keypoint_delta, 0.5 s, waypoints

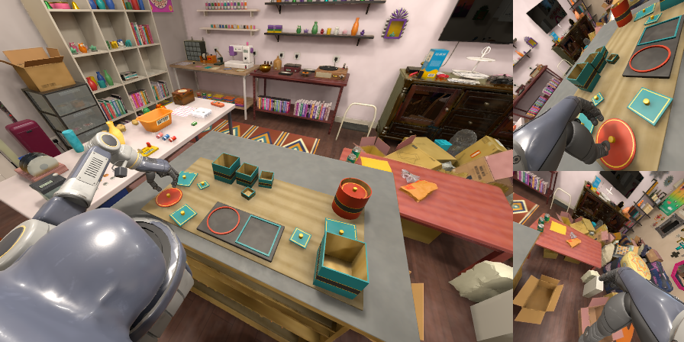R 635 205 109, 0 100 0, 76 0 64, 96, tips 15 -12 123, 21 106 124, 4 106 125, -13 107 122, -28 104 102. L -346 509 516, 1 100 0, -86 1 -51, 36, tips 15 -21 124, 24 -72 125, 6 -72 126, -10 -40 66, -22 -39 59. Base. Head 36 40. Camera 588, 0 64 77, 100 0 0

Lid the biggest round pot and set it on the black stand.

R500500500501500499501500499 L491520502498500500498500500t500500500i500500500m500500500r500500500l501500500 B500500500 E499500
